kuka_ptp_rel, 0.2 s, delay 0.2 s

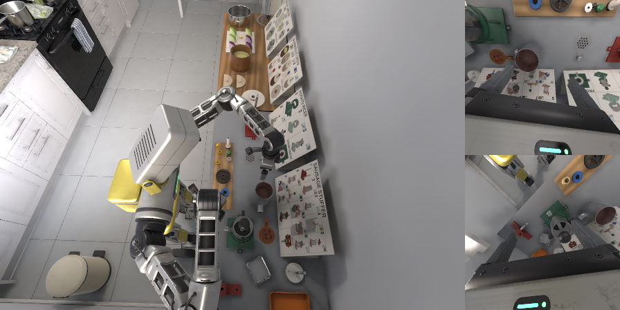R joints 121 40 -75 124 -50 103 -58, 260 -120 380, 0 1 -100, 50 87 1, 110. L joints 113 30 -98 87 110 -95 44, 473 127 310, 0 0 -100, 21 98 0, 110. Torso joints 470. Base. Camera 311 -289 1161, 2 48 -88, 100 3 3

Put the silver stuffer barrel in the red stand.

R: PTP_REL {A1 0.03, A2 -0.10, A3 -0.01, A4 -0.03, A5 0.01, A6 -0.02, A7 0.06}
L: PTP_REL {A1 -3.45, A2 -4.17, A3 -1.74, A4 -2.31, A5 -1.97, A6 3.95, A7 9.09}
